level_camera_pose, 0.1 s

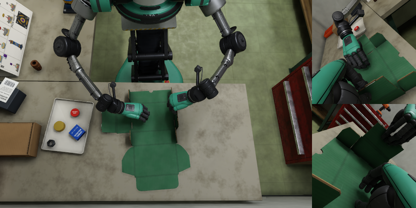R -42 1088 333, 27 96 -8, 96 -27 0, 23, tips 15 28 124, 21 66 125, 4 66 125, -12 66 122, -28 68 109. L 118 986 350, 0 100 0, 100 0 9, 0, tips 15 -35 123, 21 -47 125, 5 -49 123, -12 -49 122, -27 -50 110. Base. Camera 1111, 3 94 34, 100 -3 0
R490772333527596492596473500023t500500500i500500500m500500500r500500500l500500500 L529747337500600500600500509000t500500500i500500500m500500500r500500500l500500500 B500500500

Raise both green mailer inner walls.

R489774333528596493596472500031t498492501r500499500 L528747337500600500599500510000t504471486i498519490m500504498r501507496l501503499
